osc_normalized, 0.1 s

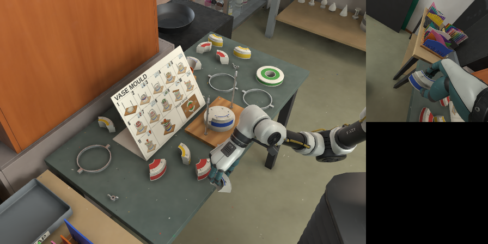R 408 -234 196, 6 0 -100, 81 58 5, 28, tips 14 26 124, 24 68 126, 6 69 125, -10 43 56, -22 41 51. Base. Camera 557 427 1148, -2 -69 -72, -100 3 0

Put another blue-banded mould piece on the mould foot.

[0.000, 0.000, 0.000, 0.000, 0.000, 0.000, 0.73, 0.005, 0.000, -0.006, 0.000, 0.000, 0.000, 0.000, 0.000, 0.000, 0.000, 0.000, 0.000, 0.000, 0.000, 0.000, -0.056, -0.090, 0.025]
